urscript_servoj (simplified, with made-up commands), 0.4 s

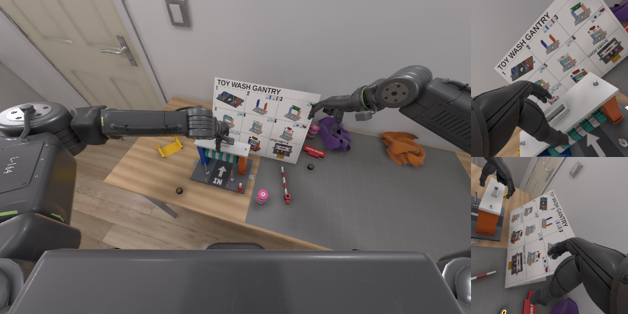R joints 79 75 -76 112 87 -57 3, 503 -282 255, 0 1 -100, 82 57 0, 73, tips 12 -3 104, 20 82 106, 6 82 105, -8 34 56, -18 33 50. L joints 84 37 -98 118 44 -70 75, 493 51 171, 0 1 -100, -96 27 0, 69, tips 13 1 105, 20 -80 105, 5 -80 106, -8 -34 55, -18 -32 49. Torso joints 747. Base. Head 0 56. Camera 125 -1 624, 55 0 -83, 1 -100 0
right: servoj([1.3723, 1.3067, -1.3248, 1.9574, 1.5200, -0.9884, 0.0448])
right: rq_move(25)
right: set_thumb([0.012, -0.003, 0.104])
right: set_index([0.020, 0.082, 0.106])
right: set_middle([0.006, 0.082, 0.105])
right: set_ring([-0.008, 0.034, 0.056])
right: set_little([-0.018, 0.033, 0.050])
left: servoj([1.4619, 0.6419, -1.7106, 2.0567, 0.7606, -1.2163, 1.3156])
left: rq_move(38)
left: set_thumb([0.013, 0.001, 0.105])
left: set_index([0.020, -0.080, 0.105])
left: set_middle([0.005, -0.080, 0.106])
left: set_ring([-0.008, -0.034, 0.055])
left: set_little([-0.018, -0.032, 0.049])
set_torso([0.747])
set_base([0.000, 0.000, 0.0000])
set_head([0.0053, 0.9848])

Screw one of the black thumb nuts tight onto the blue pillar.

right: servoj([1.3745, 1.3071, -1.3235, 1.9592, 1.5206, -0.9913, 0.0463])
right: rq_move(24)
right: set_thumb([0.013, -0.003, 0.104])
right: set_little([-0.017, 0.033, 0.049])
left: servoj([1.5711, 0.9310, -1.6857, 2.2979, 0.9138, -1.1481, 1.1165])
left: rq_move(37)
left: set_middle([0.005, -0.080, 0.105])
left: set_little([-0.018, -0.033, 0.050])
set_torso([0.746])
